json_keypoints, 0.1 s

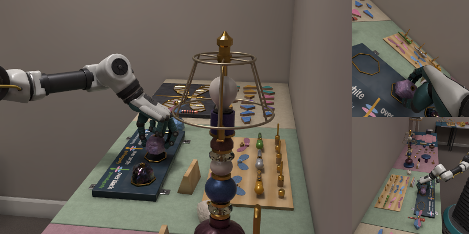R 575 -258 59, -1 1 -100, 78 -62 -1, 42, tips 15 17 124, 24 74 125, 6 74 125, -10 42 56, -22 41 51. Base. Camera -78 -1316 526, 53 79 -30, 83 -56 0
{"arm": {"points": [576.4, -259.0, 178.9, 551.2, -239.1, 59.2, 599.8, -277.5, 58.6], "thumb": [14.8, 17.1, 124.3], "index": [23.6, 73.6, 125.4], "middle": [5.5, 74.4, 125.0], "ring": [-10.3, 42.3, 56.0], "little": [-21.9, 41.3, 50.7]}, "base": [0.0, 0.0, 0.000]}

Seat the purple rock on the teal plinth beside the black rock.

{"arm": {"points": [575.6, -258.8, 175.1, 556.1, -243.3, 55.3, 593.3, -272.7, 54.8], "thumb": [18.1, 53.7, 113.2], "index": [21.9, 55.7, 121.2], "middle": [5.2, 56.5, 119.0], "ring": [-10.5, 42.5, 55.9], "little": [-21.2, 40.5, 51.1]}}
